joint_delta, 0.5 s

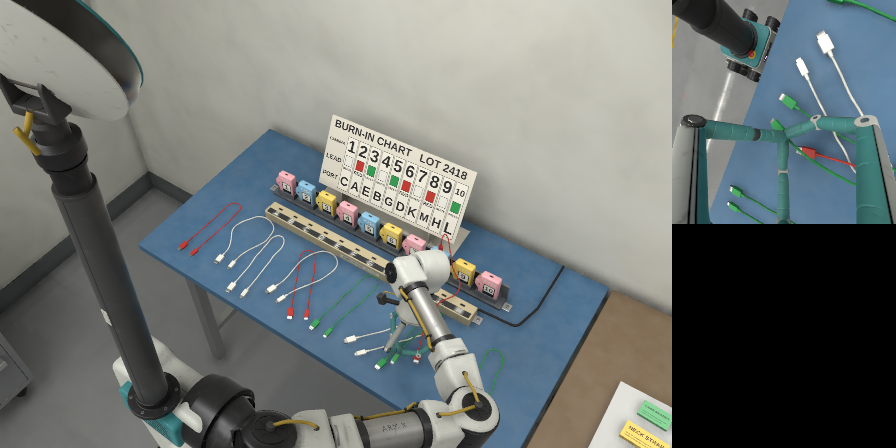R joints 73 42 -76 101 93 -102 65, 507 -183 816, -35 4 -94, 93 -10 -35, 0, tips 0 -2 164, 7 3 167, -7 3 167. Torso joints 317. Base. Camera -230 -603 2300, 51 41 -75, 58 -81 -4

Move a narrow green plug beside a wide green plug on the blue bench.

R507521471492454466273500t500504498i491496494m509496494 B500500500
